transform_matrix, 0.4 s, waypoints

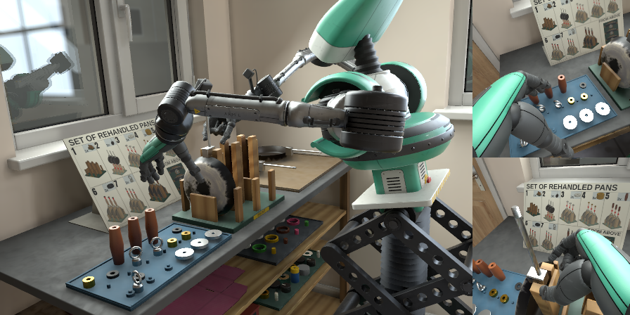R 469 177 243, 2 68 -73, 100 3 6, 27, tips 9 17 125, 15 73 126, 6 43 74, -10 40 66, -21 39 59. L 338 483 232, 0 -43 -90, -100 0 1, 96, tips 15 12 123, 21 -106 124, 4 -106 125, -13 -107 122, -28 -104 102. Base. Camera -275 1145 490, 55 -80 -25, -83 -56 -6
right matrix: -0.066 0.998 0.024 0.469 0.728 0.032 0.684 0.177 0.682 0.062 -0.729 0.243; gripper: 0.027; thumb: 0.009 0.017 0.125; index: 0.015 0.073 0.126; middle: 0.006 0.043 0.074; ring: -0.010 0.040 0.066; little: -0.021 0.039 0.059
left matrix: 0.006 -1.000 -0.004 0.338 -0.905 -0.003 -0.426 0.483 0.426 0.006 -0.905 0.232; gripper: 0.096; thumb: 0.015 0.012 0.123; index: 0.021 -0.106 0.124; middle: 0.004 -0.106 0.125; ring: -0.013 -0.107 0.122; little: -0.028 -0.104 0.102
base: 0.000 0.000 0.000

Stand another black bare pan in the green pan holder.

right matrix: -0.359 0.919 -0.164 0.490 0.807 0.393 0.441 0.014 0.470 0.026 -0.882 0.245; gripper: 0.026; thumb: 0.015 0.019 0.125; index: 0.015 0.075 0.126; little: -0.021 0.039 0.060
left matrix: 0.006 -1.000 -0.003 0.338 -0.905 -0.004 -0.425 0.482 0.425 0.006 -0.905 0.233
